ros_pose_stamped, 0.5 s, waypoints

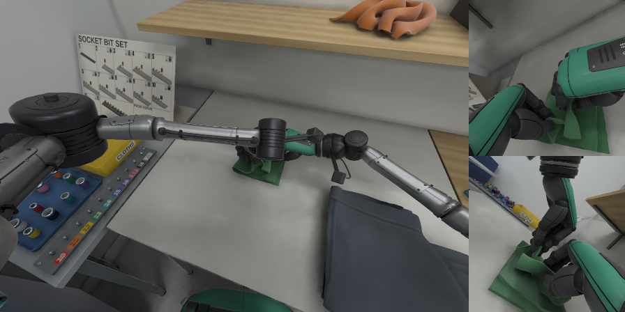R 526 -39 836, 14 53 -84, 16 82 55, 0, tips 20 46 122, 22 61 127, 4 53 125, -13 49 122, -28 51 109. L 497 7 858, 4 2 -100, -95 -30 -5, 0, tips 14 -39 126, 21 -53 126, 2 -48 125, -12 -47 122, -28 -49 110. Base. Head 8 42. Camera 139 12 1286, 64 10 -76, 14 -99 -2
right_pose: {position: {x: 0.5258, y: -0.0387, z: 0.8358}, orientation: {x: 0.098, y: 0.954, z: 0.282, w: 0.042}}
right_gripper: {position: 0.0000}
right_thumb: {thumb_x: 0.0202, thumb_y: 0.0462, thumb_z: 0.1221}
right_index: {index_x: 0.0219, index_y: 0.0612, index_z: 0.1272}
right_middle: {middle_x: 0.0040, middle_y: 0.0533, middle_z: 0.1246}
right_ring: {ring_x: -0.0129, ring_y: 0.0489, ring_z: 0.1220}
right_little: {little_x: -0.0278, little_y: 0.0507, little_z: 0.1089}
left_pose: {position: {x: 0.4971, y: 0.0065, z: 0.8584}, orientation: {x: -0.808, y: 0.589, z: -0.012, w: 0.021}}
left_gripper: {position: 0.0000}
left_thumb: {thumb_x: 0.0142, thumb_y: -0.0392, thumb_z: 0.1256}
left_index: {index_x: 0.0208, index_y: -0.0532, index_z: 0.1264}
left_middle: {middle_x: 0.0021, middle_y: -0.0481, middle_z: 0.1246}
left_ring: {ring_x: -0.0125, ring_y: -0.0470, ring_z: 0.1219}
left_little: {little_x: -0.0276, little_y: -0.0485, little_z: 0.1095}
base: {forward: 0.0000, left: 0.0000, turn_left: 0.000}
head: {pan: 0.140, tilt: 0.733}

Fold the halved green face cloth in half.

right_pose: {position: {x: 0.5256, y: -0.0478, z: 0.8390}, orientation: {x: 0.098, y: 0.954, z: 0.282, w: 0.042}}
right_gripper: {position: 0.0176}
right_thumb: {thumb_x: 0.0133, thumb_y: 0.0265, thumb_z: 0.1245}
right_index: {index_x: 0.0207, index_y: 0.0623, index_z: 0.1245}
right_middle: {middle_x: 0.0038, middle_y: 0.0642, middle_z: 0.1252}
right_ring: {ring_x: -0.0123, ring_y: 0.0627, ring_z: 0.1215}
right_little: {little_x: -0.0274, little_y: 0.0641, little_z: 0.1093}
left_thumb: {thumb_x: 0.0204, thumb_y: -0.0829, thumb_z: 0.1016}
left_index: {index_x: 0.0189, index_y: -0.0268, index_z: 0.1143}
left_middle: {middle_x: 0.0048, middle_y: -0.0391, middle_z: 0.1195}
left_ring: {ring_x: -0.0124, ring_y: -0.0479, ring_z: 0.1211}
left_little: {little_x: -0.0275, little_y: -0.0485, little_z: 0.1095}
head: {pan: 0.139, tilt: 0.733}
